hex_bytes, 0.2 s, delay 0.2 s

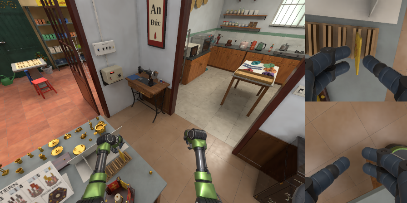R 275 813 507, 13 99 4, 34 -1 -94, 16, tips 0 -17 145, 12 16 147, -12 16 147. L -267 863 504, -10 99 10, 69 0 73, 16, tips 0 17 146, 12 -16 146, -12 -16 146. Base. Head -6 38. Camera 1841, 0 62 79, 100 0 0

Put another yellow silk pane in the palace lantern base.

800800800800800800DFD8008008008008008008008008007BC85089A8177EB804DFF800800800800800800800800800800800800800800
